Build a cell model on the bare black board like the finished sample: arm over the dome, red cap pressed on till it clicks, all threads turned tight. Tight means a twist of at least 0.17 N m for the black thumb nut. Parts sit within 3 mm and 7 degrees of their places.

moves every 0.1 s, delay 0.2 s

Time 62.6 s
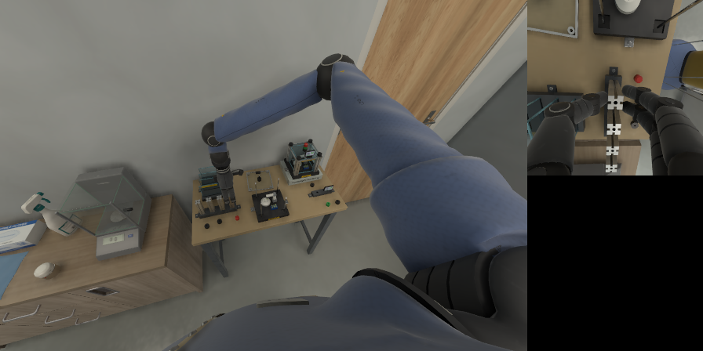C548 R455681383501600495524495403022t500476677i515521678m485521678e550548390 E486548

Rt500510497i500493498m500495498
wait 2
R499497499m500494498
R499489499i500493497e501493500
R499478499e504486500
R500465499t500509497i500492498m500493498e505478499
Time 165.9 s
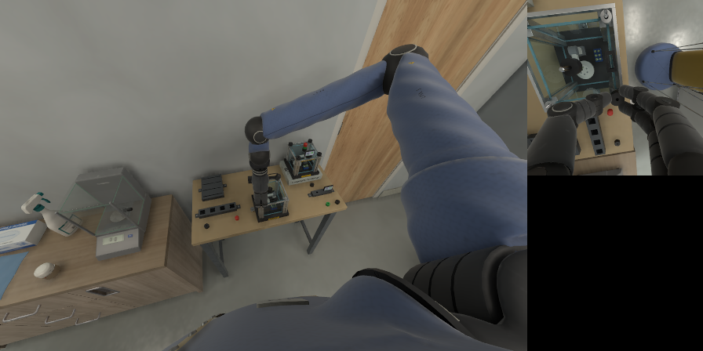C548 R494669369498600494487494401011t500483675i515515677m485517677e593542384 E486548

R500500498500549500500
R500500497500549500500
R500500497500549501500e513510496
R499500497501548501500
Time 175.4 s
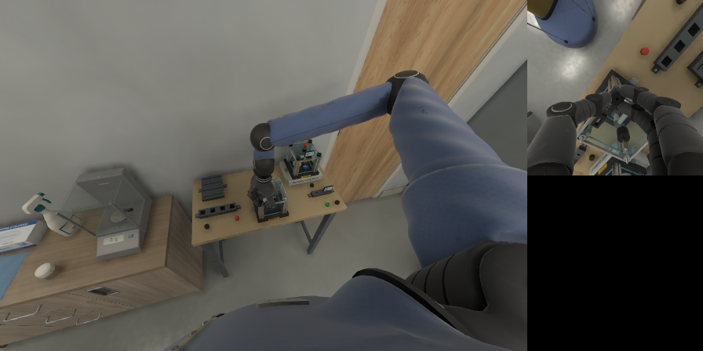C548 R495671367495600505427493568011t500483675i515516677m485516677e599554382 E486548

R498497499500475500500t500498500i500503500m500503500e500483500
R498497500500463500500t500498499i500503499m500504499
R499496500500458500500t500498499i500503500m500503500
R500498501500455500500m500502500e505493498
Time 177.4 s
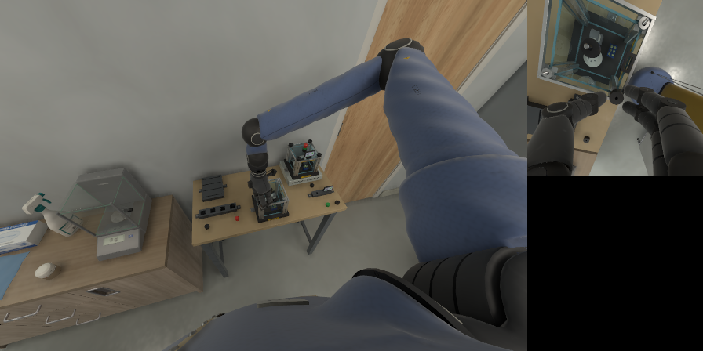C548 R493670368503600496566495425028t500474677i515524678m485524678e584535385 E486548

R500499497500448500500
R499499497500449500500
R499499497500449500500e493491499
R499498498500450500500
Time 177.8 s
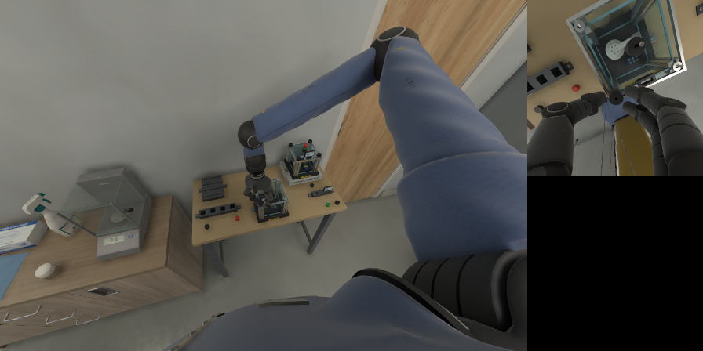C548 R494671368506600501600494493028t500474677i515524678m485524678e580532386 E486548

R500498498501450500500
R500498498501451500500e503492499
R501499497500452500500
R500499498500452500500
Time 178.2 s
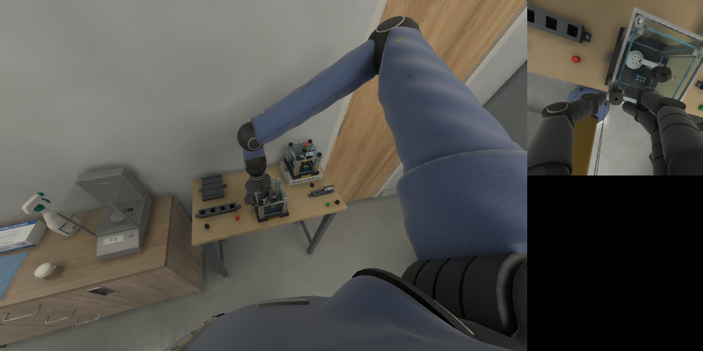C548 R493670368504600505578494562028t500474677i515524678m485524678e578527386 E486548

R501499498500452499500e506494497
R500498499500457499500
R500498499500474500500
hold
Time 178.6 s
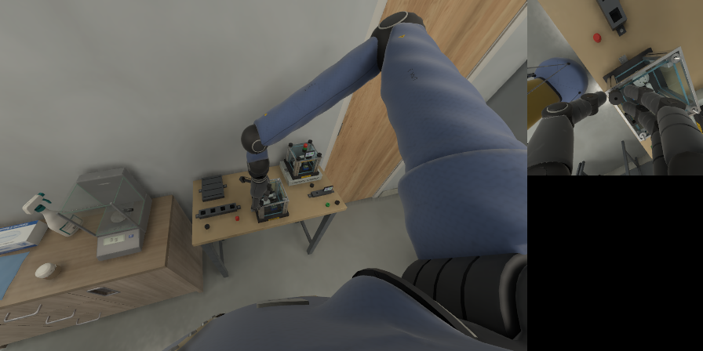C548 R494670367501600507520493598028t500474677i515524678m485524678e579523385 E486548

R499499498500499500500
hold
Rt500505500i500494500m500495500
R500501498m500490500
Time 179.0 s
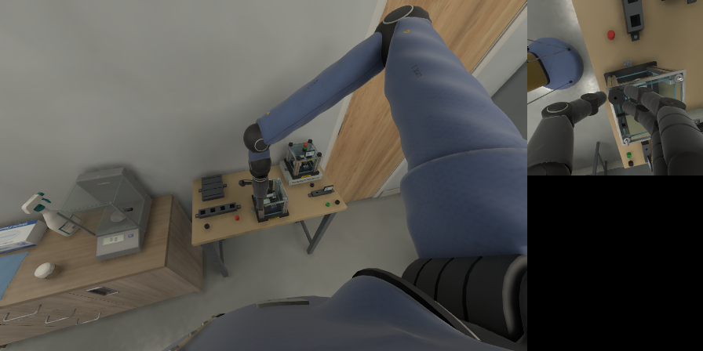C548 R494669367500600507505493600028t500474677i515524678m485524678e579523385 E486548

R500502497t500505500i500494500m500495500
R500501497500501500500t500505500i500494500m500495500
R499500498500502500500t500505498i500496498m500496498
R499500498500502500500t500511495i500491496m500490496
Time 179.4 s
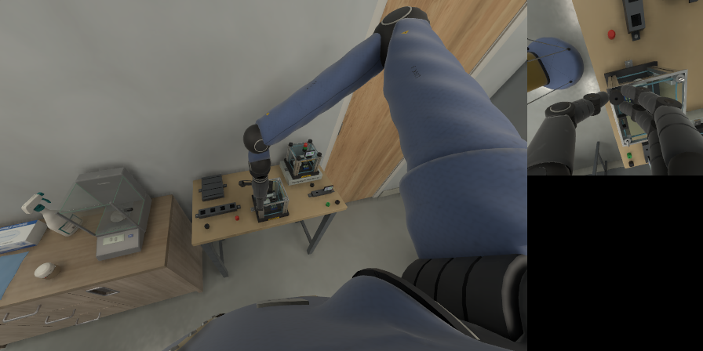C548 R494670367500600507505493600017t500479677i515518679m485518678e580524385 E486548

R499500498500506500500t500517492i500486494m500486494
R498499498500523500500i500487495e498503501
R498498499500539500500t500517492i500486494m500485494
R497498499500547500500t500519492i500485494m500483494
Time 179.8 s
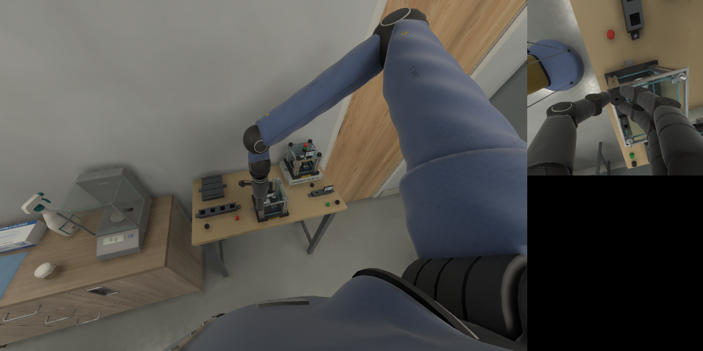C548 R494671367500600507514493599012t500482676i515516678m485517677e579525385 E486548

R497498499500548500500t500522490i500482493m500480492e499509502
R498498499500549500500t500524489i500481492m500479491
R498499500501549500500t500523489e501509501
R498498500501551500500i500482492
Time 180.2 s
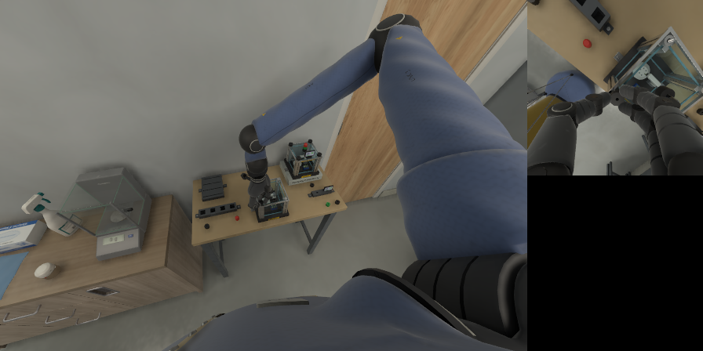C548 R493671367504600505573494568012t500482675i515516677m485516678e578528386 E486548

R498498500500552500500
R498499500500552501500t500522490i500482493m500480492e511511500
R499498500500551500500
R499498500500552500500
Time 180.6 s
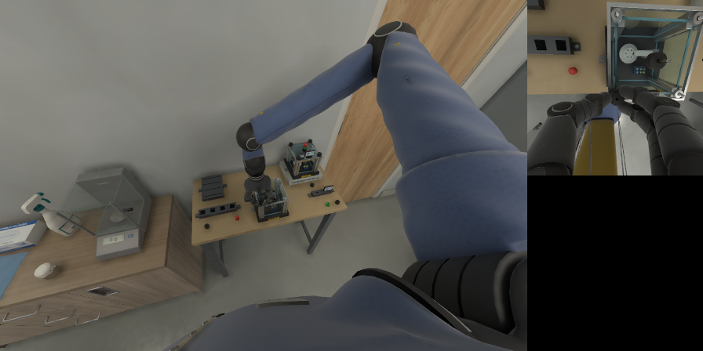C548 R493671367506600501600494500011t500482675i515516677m485516677e580532386 E486548

R499499500500553500500e516513498
R499499500501552500500t500521490i500483493m500481492
R499498500501552500500
R500498500500552501500e521512496
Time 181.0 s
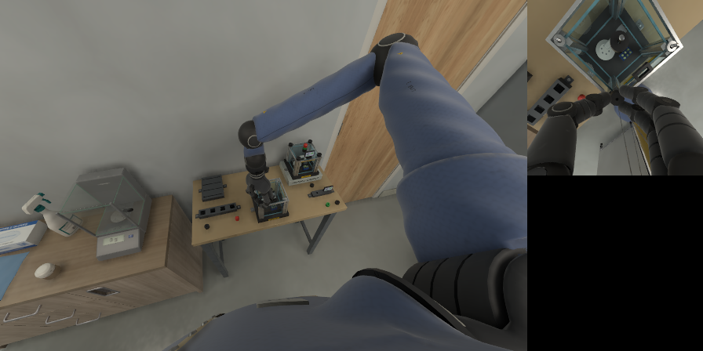C548 R493671368504600497572495431011t500482675i515516678m485516678e584537385 E486548

R500499499500552501500
R500499499500551500500
R500498499500550500500e517513495
R500499498500550500500
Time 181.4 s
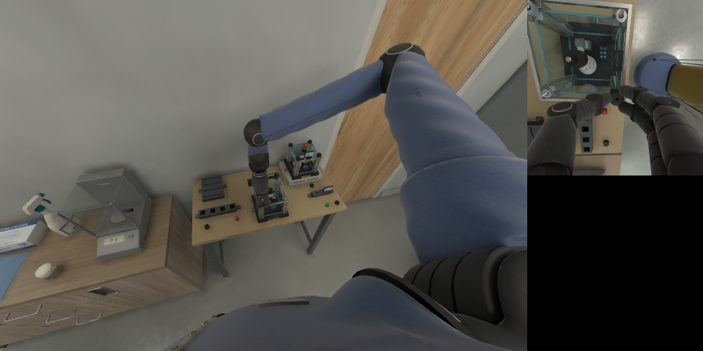C548 R494672369500600495505495400011t500482676i515516678m485516677e591543384 E486548

R500498498501550501500e516509495
R500498498501549501500
R500499498500548500500
R500498498500547500500
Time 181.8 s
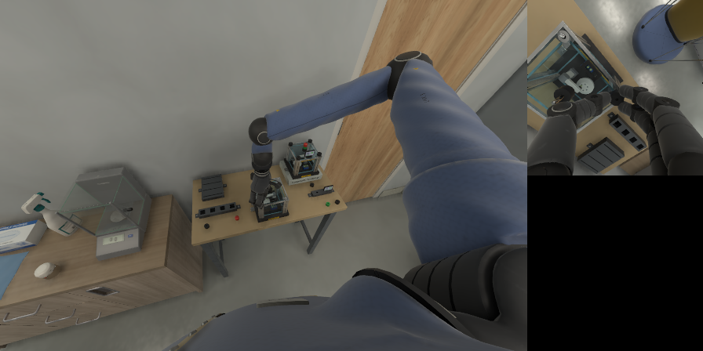C548 R494672368496600496437494423012t500482676i515516678m485516678e597547382 E486548

R499498497500548500500
R499498497500548500500e506506498
R499498497500547500500
R499498497501547500500e502504500
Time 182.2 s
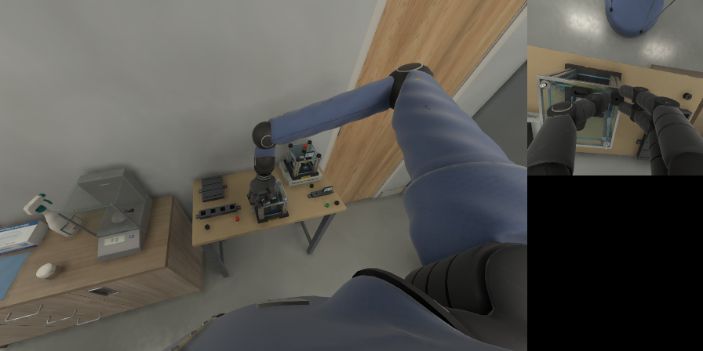C548 R495673368494600500402494481011t500482676i515515677m485516677e600552382 E486548

R499498497500546500500
R499498497500545500500e500504501
R499498497500534500500
R499498498500516500500t500520491i500485493
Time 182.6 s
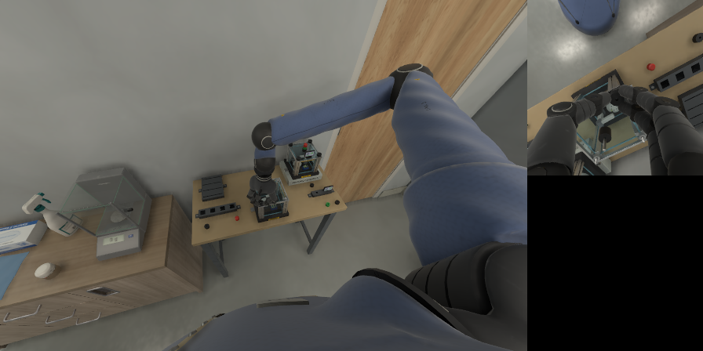C548 R495671367494600504412493548011t500482676i515515677m485516677e599552382 E486548

R499498498500504500500
hold
Ri500485494m500482493
Rt500509497i500493498m500491497
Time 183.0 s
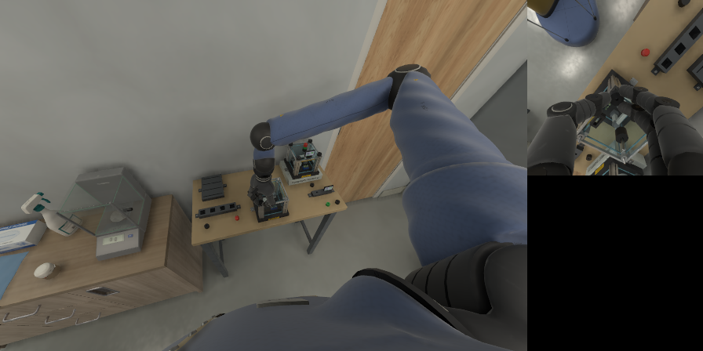C548 R495670367495600505425493566012t500482676i515515677m485516677e599552382 E486548

R499497498t500499500i500500501m500499500
R499496499500488500500t500498500i500501500m500501500
R498496500500470500500t500498499i500502499m500502499
R498497500500458500500t500497499i500503499m500504499e507495498
R499498500500454500500t500496500i500506500m500506500
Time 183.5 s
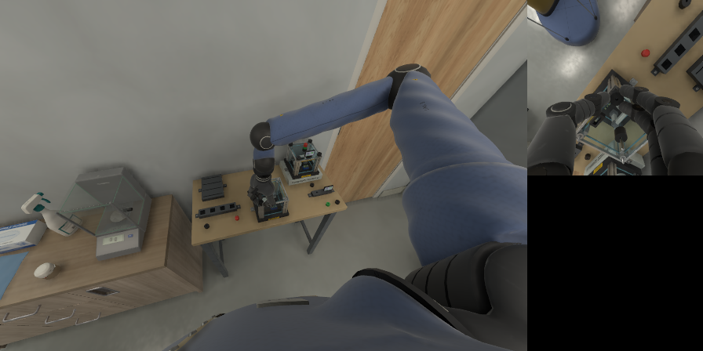C548 R495670367494600504418493556016t500479676i515517678m485518678e599551382 E486548

R499498500501453500500t500495500m500506500
R499500500500452500500t500497501e502495499
R499499500500453499500i500502500
R499499500500453499500t500500501m500500501
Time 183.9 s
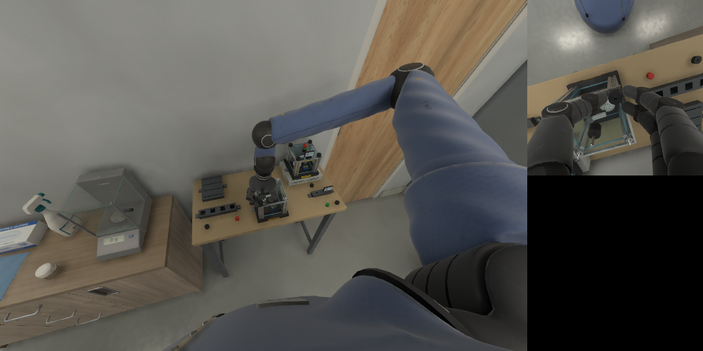C548 R494670368493600501401493492027t500474676i515523678m485524678e600550382 E486548

R499498499500452500500i500501500e497492501
R499498499500452500500
R498498500500451500500
R498499499500450500500e490490503
